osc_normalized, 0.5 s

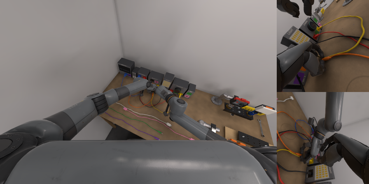R 492 -156 964, 64 -13 -76, 57 74 36, 9, tips 20 27 124, 25 60 119, 6 45 115, -12 33 68. L 562 -132 822, 13 -11 -98, -9 99 -12, 0, tips 17 -39 107, 25 -61 109, 6 -44 68, -13 -40 60. Base. Head 0 58. Camera 119 0 1548, 53 0 -85, 0 -100 0

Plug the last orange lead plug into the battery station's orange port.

[0.000, 0.000, 0.000, 0.000, 0.000, 0.000, 0.81, 0.000, 0.000, 0.000, 0.000, 0.000, 0.000, 0.000, 0.000, 0.000, 0.000, 0.000, 0.000, -0.082, 0.092, 0.083, 0.000, 0.000, 0.000, 1.00, 0.000, -0.030, -0.017, -0.007, 0.026, -0.015, 0.000, -0.007, -0.017, -0.001, -0.011, -0.015, 0.000, 0.000, 0.000, 0.000, 0.000]
